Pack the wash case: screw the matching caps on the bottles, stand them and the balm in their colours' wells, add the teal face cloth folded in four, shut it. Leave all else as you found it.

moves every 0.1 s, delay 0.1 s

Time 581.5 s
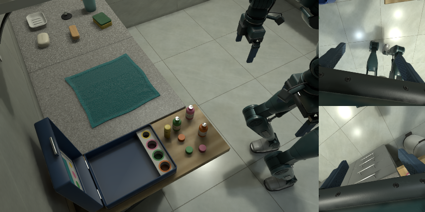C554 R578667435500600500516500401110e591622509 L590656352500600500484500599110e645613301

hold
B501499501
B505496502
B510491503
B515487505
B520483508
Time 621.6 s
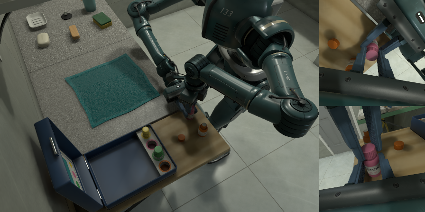C554 R527700385544524414411500454030e474667499 L525695388500600500554500584030e580632337

L500500500
hold
L500500500500496500500
L500500500500477500500
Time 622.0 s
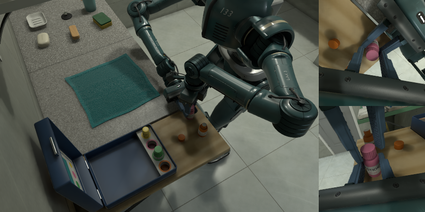C554 R527700385544524414411500454030e474667499 L525695388500600500552500585036e580632337

L500500500500457500500
L500500500500447500500e500498500
L500500500500445501500
L500500500500444501500
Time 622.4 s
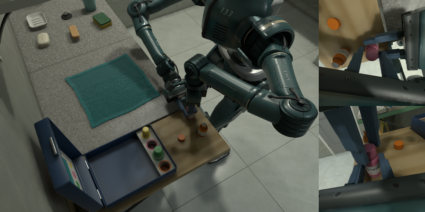C554 R527700385544524414411500454030e474667499 L524695388500600500485500599036e580632337

L500500500500444500500e500498500
L500500500500444500500
L500500501500444501500
L500500500500444501500e502497500
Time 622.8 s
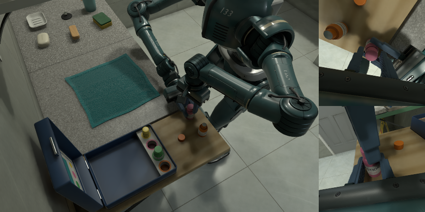C554 R527700385544524414411500454030e474667499 L525695388500600500418500557036e580632337

L500500500500444500500
L500500500500445500500
L500500500500445500500
L500500500500444501500e501498500
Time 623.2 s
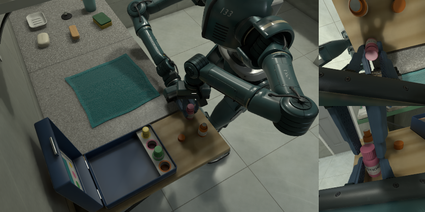C554 R527700385544524414411500454030e473667499 L525695388500600500402500480036e580631337

L500500500500447501500
L500500500500467500500
L500500500500488500500
hold
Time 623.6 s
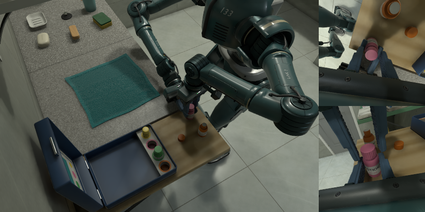C554 R527700385544524414411500454030e474667499 L525695388500600500424500435036e580630337

L500500500500500500464
hold
hold
hold
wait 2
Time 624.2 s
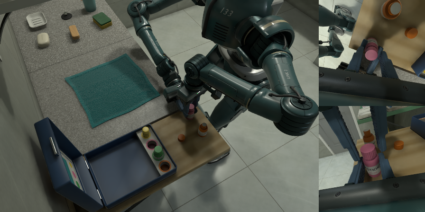C554 R527700385544524414411500454030e474667499 L525695388500600500424500435028e580630337

hold
hold
L500500500500503500500
L500500500500521500500
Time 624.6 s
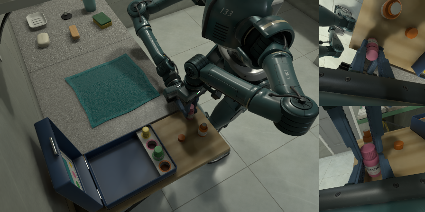C554 R527700385544524414411500455030e474667499 L525695388500600500423500437025e580630337

L500500500500539500500
L500500500500549500500e499499501
L500500500500551500500
L499500500500551500500
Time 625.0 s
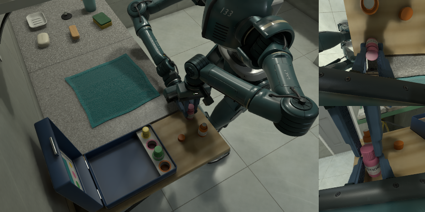C554 R527700385544524414411500455030e474667499 L525695388500600500400500496025e580631337

L499500500500550500500
L500500500500550500500e499499501
L500500500500551500500
L500500500500551500500
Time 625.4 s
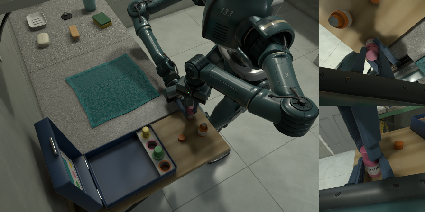C554 R527700385544524413411500455030e474667499 L525695388500600500423500564025e580631337

L499500499500551500500
L499500499499551500500e499499500
L500500500499550500500
L500500500499543500500
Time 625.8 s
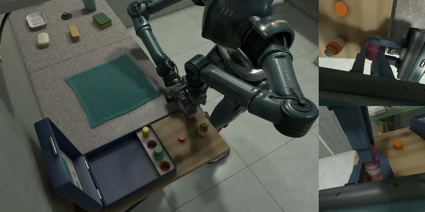C554 R527700385544524413411500455030e474667499 L525695388500600500485500599025e580632337

L500500500500535500500
L500500500500527499500
L501500500499519499500
L500500500499511500500
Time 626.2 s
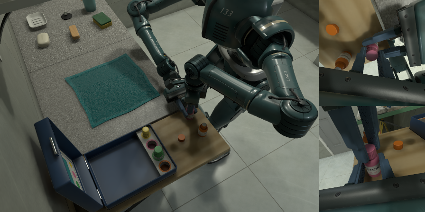C554 R527700385543524413410500456030e473666498 L524695388500600500524500597026e580633337

hold
hold
R501500500500499500516
hold
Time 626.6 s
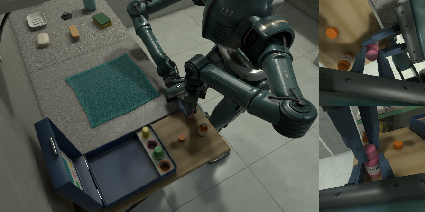C554 R527700385543524413410500455030e473666498 L524695388500600500527500596025e580633337

hold
hold
R500499501 L500499500500499500500
R498499505 L500494500500496500500
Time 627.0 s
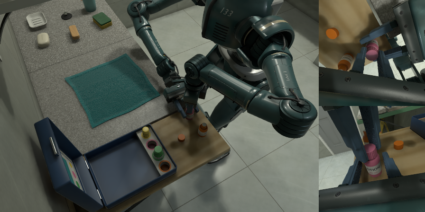C554 R527700385544524413411500455046e474667499 L524695388500600500528500596025e580633337

R496498509 L500488500500492500500
R494498513 L500477500500484500500e502489502
R494497513 L499470499500477500500e503486502
R499497503 L495472495500471500500e502488502
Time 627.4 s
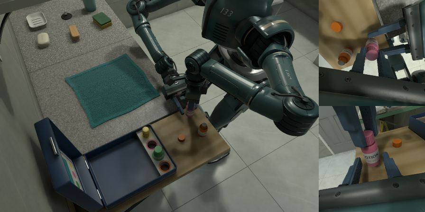C554 R525700390544524413411500455046e472667504 L524686388500600500506500600025e581629338

R505498490 L488479488500467500500e500493501
R511499478 L478489479501460500500e497496501
R514499473 L470496472501454500500e493495502
R512499478 L466500468500449500500
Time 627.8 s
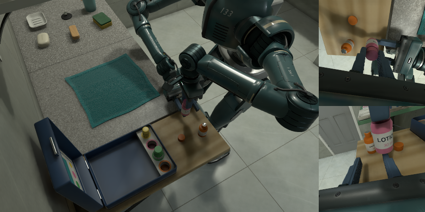C554 R529699382544524414411500455046e474664495 L516681380500600501451499587025e579626338

R508499485 L464500466499447500500
R503499493 L464500465499446500500
L463500465499446501500
L465500467499448501500e480494506
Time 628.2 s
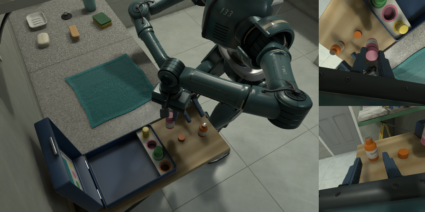C554 R531699378544524413411500455046e475662490 L501681365501600500404500527025e572625340

L467501469500451500500e479494507
L474504476500458501500e482497506
L482510484499466501500
L491512491499476500500
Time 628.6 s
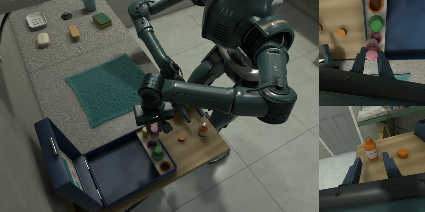C554 R531699378544524413411500455046e475662490 L490683354500600500406500465025e564624342

L497512497500484500500
L500508500500492500500
hold
hold
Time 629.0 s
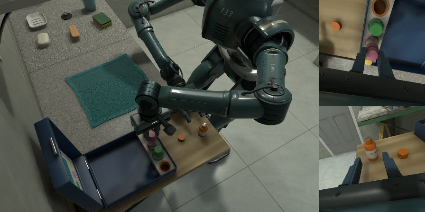C554 R531699378544524413411500455046e475662490 L489686354500600500412500452025e563625342

L499502501
L499505501
L499508501
L500509500
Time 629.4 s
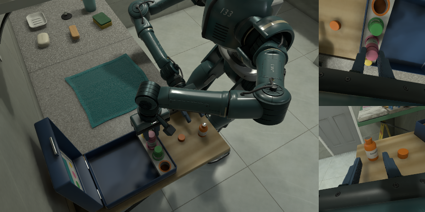C554 R531699379544524413411500455046e475662490 L489688354500600500412500452025e563626342

L500511500
L500513500
L500513500
L500510500
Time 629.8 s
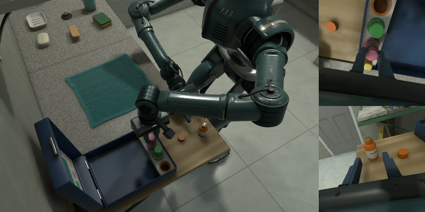C554 R531699379544524413411500455046e475662490 L489693354500600500412500452025e563628342

L500506500
hold
hold
L500500500500500500510
